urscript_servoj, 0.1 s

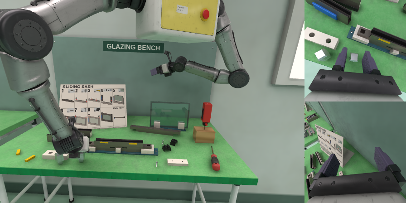R joints -20 31 -33 140 -18 -41 -148, 329 -116 366, 85 40 -34, 42 -91 0, 94. L joints -45 51 -33 86 -123 -31 -21, 82 401 72, 73 -24 -64, -31 -95 0, 42. Torso joints 682. Base. Camera -591 440 455, 84 -48 -26, -49 -87 4
servoj([-0.3474, 0.5360, -0.5784, 2.4350, -0.3179, -0.7086, -2.5826]) # right
rq_move(0) # right
servoj([-0.7782, 0.8820, -0.5757, 1.5003, -2.1536, -0.5497, -0.3707]) # left
rq_move(142) # left
set_torso([0.682])
set_base([0.000, 0.000, 0.0000])

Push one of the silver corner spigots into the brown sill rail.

servoj([-0.3478, 0.5363, -0.5784, 2.4349, -0.3177, -0.7078, -2.5824]) # right
servoj([-0.7130, 0.8531, -0.6150, 1.4341, -2.1752, -0.5393, -0.3460]) # left
set_base([0.000, 0.000, 0.0003])
